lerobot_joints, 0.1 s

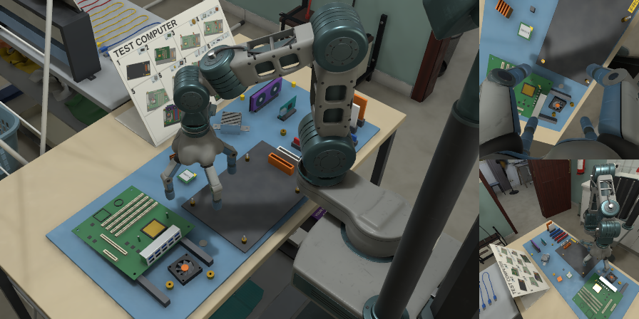R joints 3 -46 -5 125 -1 62 -115, 420 184 183, -3 -1 -100, -94 34 2, 135, tips 0 -77 158, 77 0 158, 0 77 157, -77 0 158. Torso joints 579. Base. Camera -167 724 1070, 46 -52 -72, -75 -66 1
{"j1.pos": 2.6, "j2.pos": -46.1, "j3.pos": -4.9, "j4.pos": 124.7, "j5.pos": -1.5, "j6.pos": 61.8, "j7.pos": -115.5, "grip.pos": 84, "thumb_x.pos": 0.0, "thumb_y.pos": -77.2, "thumb_z.pos": 157.5, "index_x.pos": 76.9, "index_y.pos": 0.0, "index_z.pos": 157.5, "middle_x.pos": 0.0, "middle_y.pos": 76.6, "middle_z.pos": 157.4, "ring_x.pos": -76.9, "ring_y.pos": 0.0, "ring_z.pos": 157.5, "t1.pos": 578.8, "forward.pos": 0.0, "left.pos": 0.0, "turn_left.pos": 0.0}

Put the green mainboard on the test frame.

{"j1.pos": -1.5, "j2.pos": -44.9, "j3.pos": 5.8, "j4.pos": 118.7, "j5.pos": -3.8, "j6.pos": 57.5, "j7.pos": -119.5, "grip.pos": 84, "thumb_x.pos": 0.0, "thumb_y.pos": -77.5, "thumb_z.pos": 157.5, "index_x.pos": 76.7, "index_y.pos": 0.0, "index_z.pos": 157.6, "middle_x.pos": 0.0, "middle_y.pos": 76.7, "middle_z.pos": 157.3, "ring_x.pos": -76.7, "ring_y.pos": 0.0, "ring_z.pos": 157.5, "t1.pos": 578.7, "forward.pos": 0.0, "left.pos": 0.0, "turn_left.pos": 0.0}
